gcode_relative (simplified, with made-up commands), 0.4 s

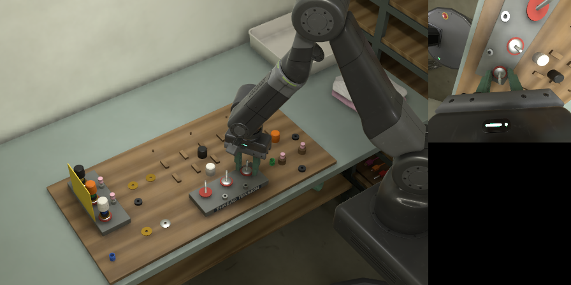R 410 214 835, 0 0 -100, 84 54 -1, 36. Base. Camera -524 936 2091, 59 -39 -70, -55 -83 0

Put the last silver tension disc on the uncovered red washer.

G91 G1 X0.1 Y1.5 Z11.9 A0.3 B-0.2 C1.0 S35.5
